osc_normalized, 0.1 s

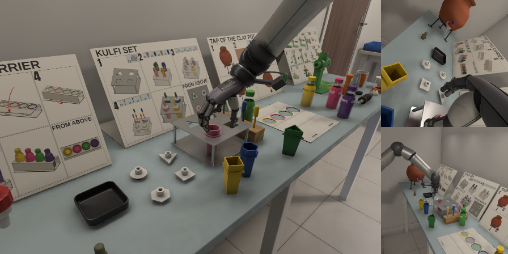R 346 -521 124, 1 1 -100, 95 33 1, 54, tips 13 6 105, 20 72 105, 5 72 105, -8 34 53. Base. Camera 389 27 399, 5 -89 -46, -100 -6 2

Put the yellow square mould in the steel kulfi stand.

[-0.041, 0.131, 0.004, 0.003, 0.000, -0.024, -0.36, 0.000, 0.000, 0.000, 0.000, 0.000, 0.000, 0.000, 0.000, 0.000, 0.000, 0.000, 0.000, 0.000, 0.000, 0.000]
